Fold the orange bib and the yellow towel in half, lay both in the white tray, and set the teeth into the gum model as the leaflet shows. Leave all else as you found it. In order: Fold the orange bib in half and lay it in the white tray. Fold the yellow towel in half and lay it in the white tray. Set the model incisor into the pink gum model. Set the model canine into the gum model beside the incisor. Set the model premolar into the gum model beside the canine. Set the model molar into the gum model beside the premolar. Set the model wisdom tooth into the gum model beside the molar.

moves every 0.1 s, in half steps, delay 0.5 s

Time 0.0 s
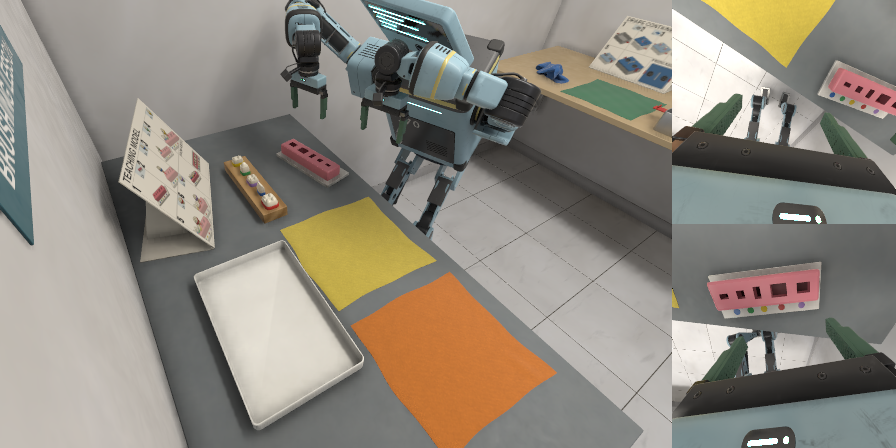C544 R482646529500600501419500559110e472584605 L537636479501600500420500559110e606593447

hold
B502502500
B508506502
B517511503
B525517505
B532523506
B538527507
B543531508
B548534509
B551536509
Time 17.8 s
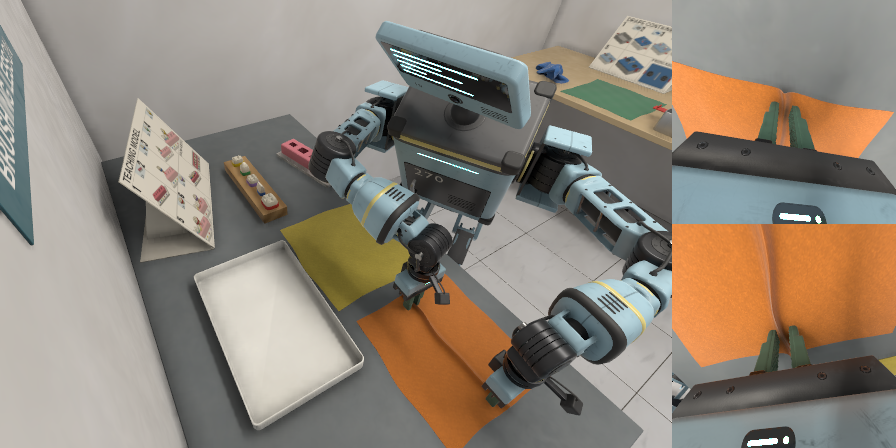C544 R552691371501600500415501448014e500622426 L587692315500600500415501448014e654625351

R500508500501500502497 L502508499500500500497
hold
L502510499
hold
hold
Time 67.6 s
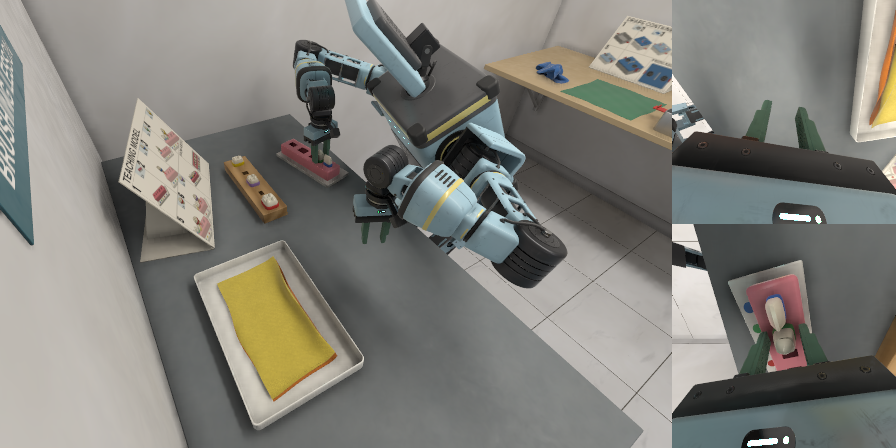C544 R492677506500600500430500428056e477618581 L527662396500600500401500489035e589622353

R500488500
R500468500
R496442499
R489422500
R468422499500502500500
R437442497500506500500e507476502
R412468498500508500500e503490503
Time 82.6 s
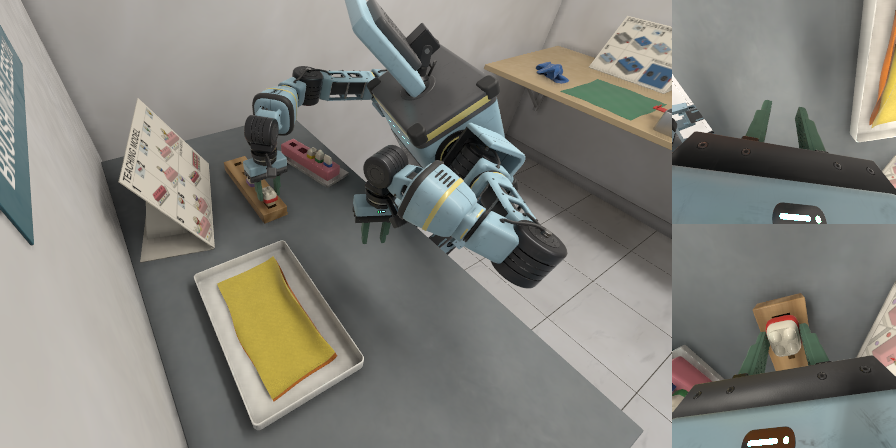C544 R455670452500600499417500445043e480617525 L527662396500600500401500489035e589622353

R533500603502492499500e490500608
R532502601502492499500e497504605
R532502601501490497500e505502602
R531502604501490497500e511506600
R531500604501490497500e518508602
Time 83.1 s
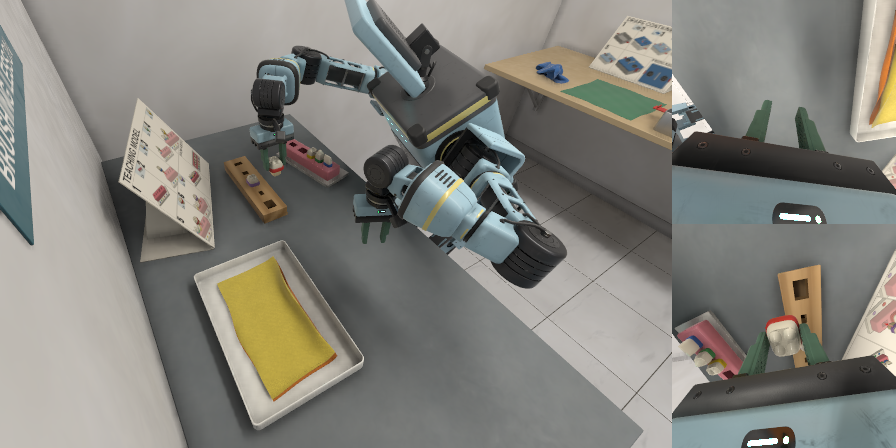C544 R461657471499600499420499440043e476610549 L527662396500600500401500489035e590622353

R531502604502490499500e523512600
R531508599500492500500e530516600
R527526586499492498500e529524587
R522544567501494497500e524530566
R511552536e513524536
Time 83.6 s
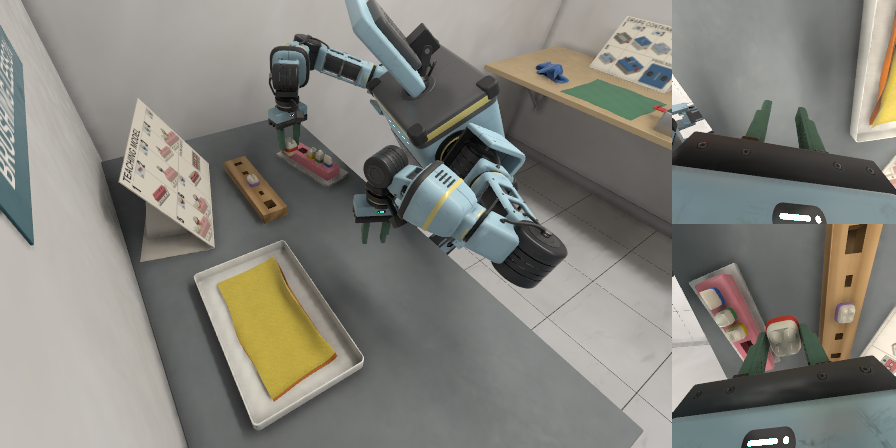C544 R469657498499600500425499433043e478611577 L527662396500600500401500489035e590622353

R502546512
R501528502
hold
hold
hold
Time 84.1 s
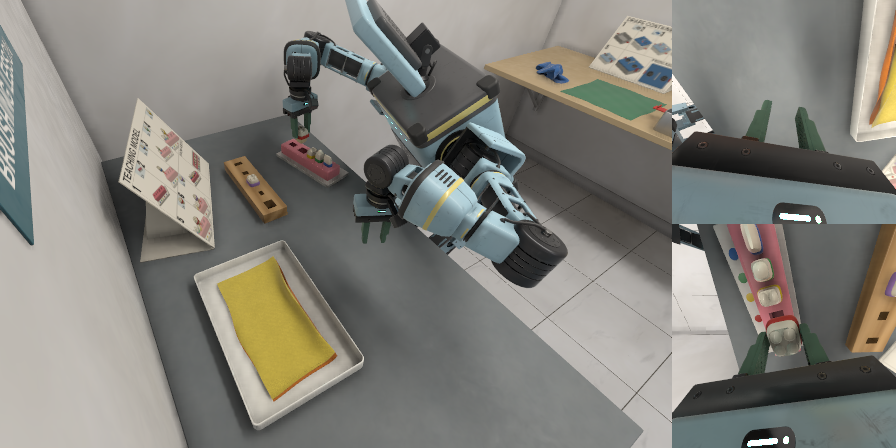C544 R476663520500600500430500429043e484617597 L528662396500600500401500489035e590622353

hold
R500504500
R502510499
R502512499
R502510499
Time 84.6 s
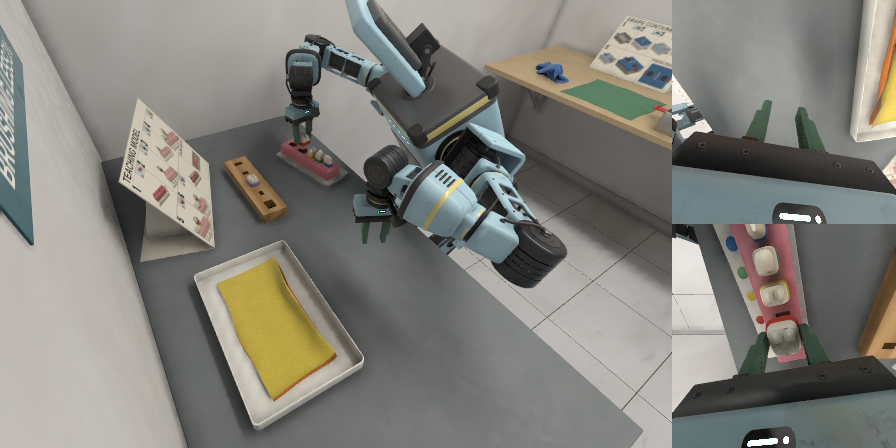C544 R476668521500600500430500428043e484618597 L527662396500600500401500489035e589622353

R500510500
R500512500
R500512500
R500512500
R500512500
R500510500
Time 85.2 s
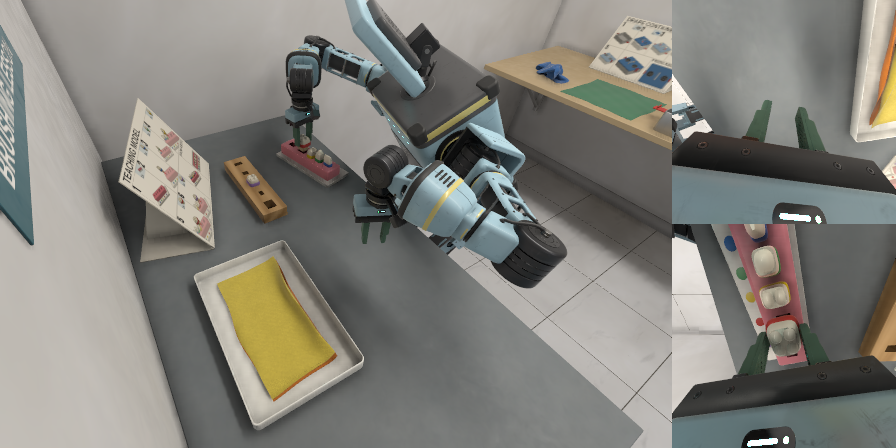C544 R477670521500600500430500428043e484620597 L527662396500600500401500489035e589622353

R500510500
R500512500
R500512500
R500510500
R500510500
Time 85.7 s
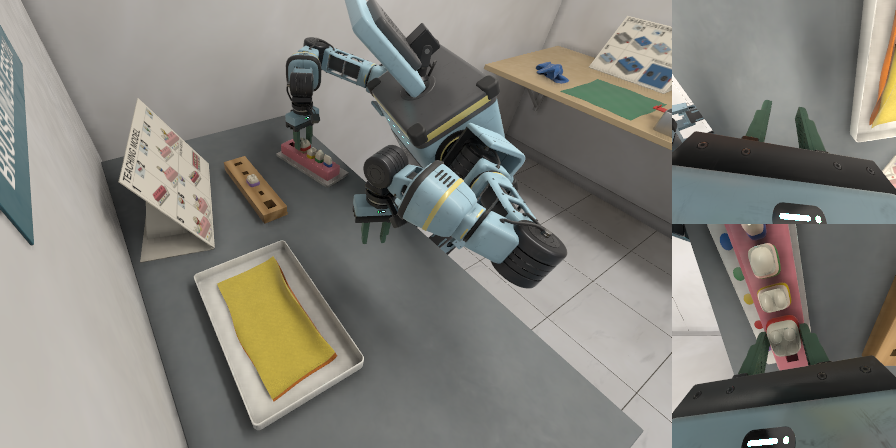C544 R477674521500600500430500428043e483621597 L527662396500600500401500489035e589622353

R500510500
R500508500
hold
hold
R500500500
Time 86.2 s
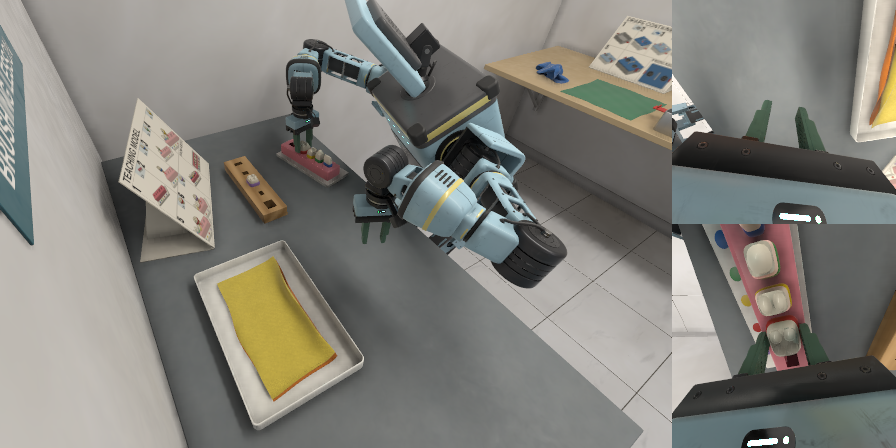C544 R477677521500600500430500428043e483623597 L527662396500600500401500489035e589622353

hold
hold
hold
R500500500500500500522
hold
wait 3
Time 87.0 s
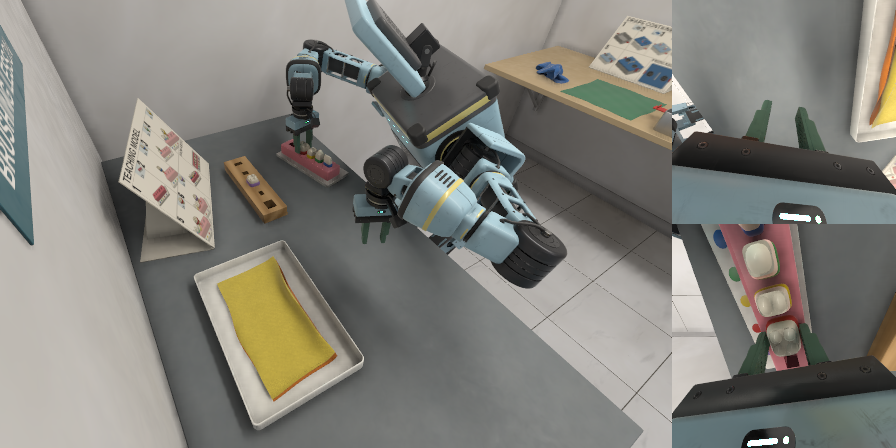C544 R477677521500600500430500429043e483623597 L528662396500600500401500489035e589622353

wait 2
R500486500
R500466500
R497440497
R492422490
R474426469500504500500
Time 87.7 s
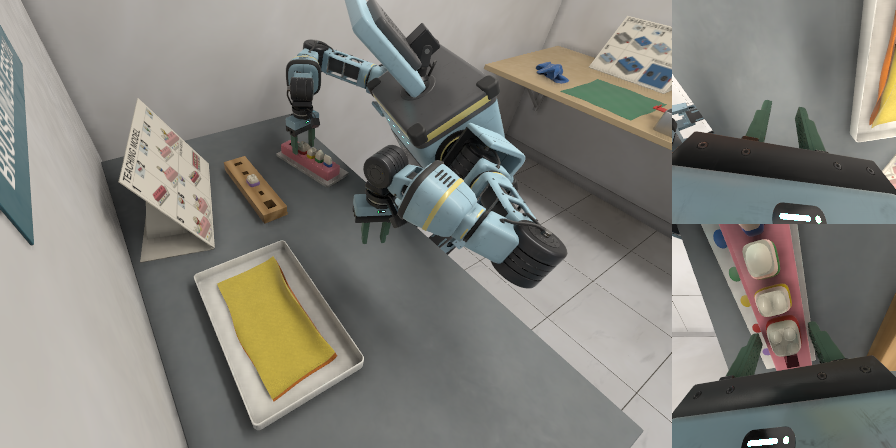C544 R477677521500600500430500429065e483623597 L527662396500600500401500489035e589622353

R453448447500508500500e479468442
R439474431502510499500e473478425
R433492426500510500500e474488422
R433502426500510500500e477494419
R433502426501510502500
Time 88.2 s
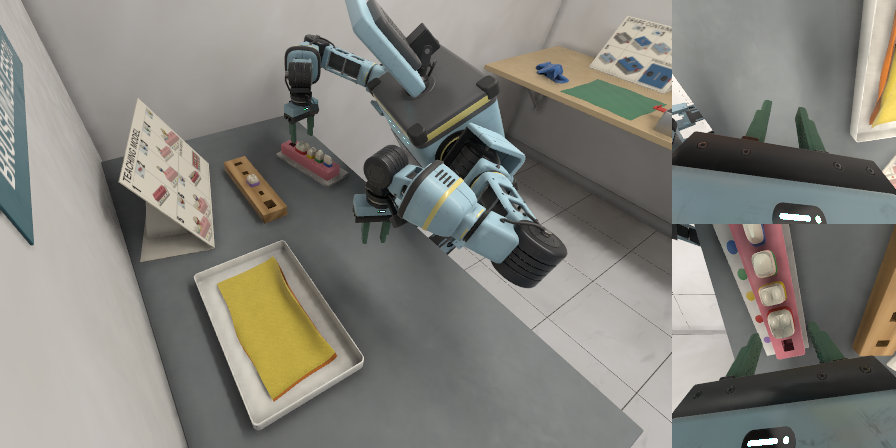C544 R474661518500600500429499429065e482616594 L528662396500600500401500489035e589622353

R432502424501510502500
R432502424499512503500
R433506426499512503500
R436514429501510502500
R450536444501508502500e502514423
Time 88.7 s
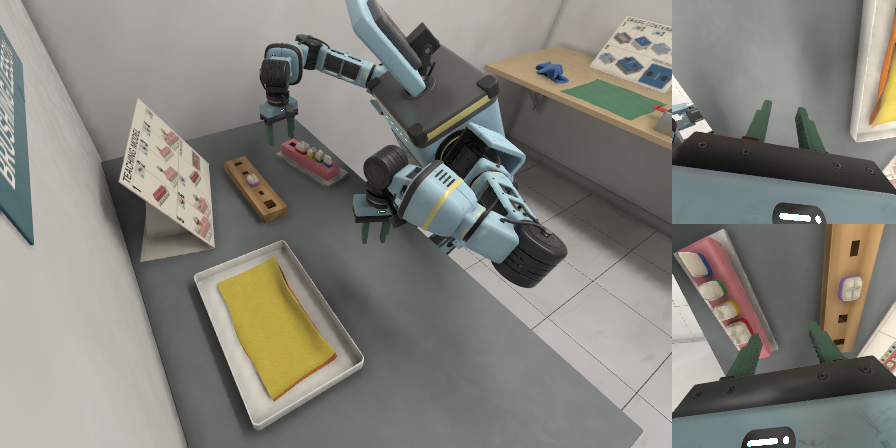C544 R457658498501600500423501436065e476613572 L528662396500600500401500489035e589622353

R466558464e501524455
R482560485e496530484
R494550496498502501500e496524499
R498528501
R501512502
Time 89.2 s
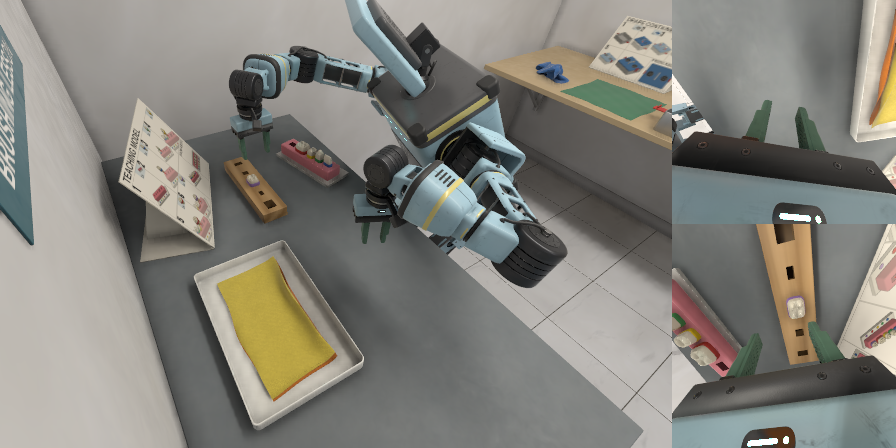C544 R440661479501600501417501444065e475615547 L527662396500600500401500489035e589622353

hold
hold
R498520501
R497542499
R499550498
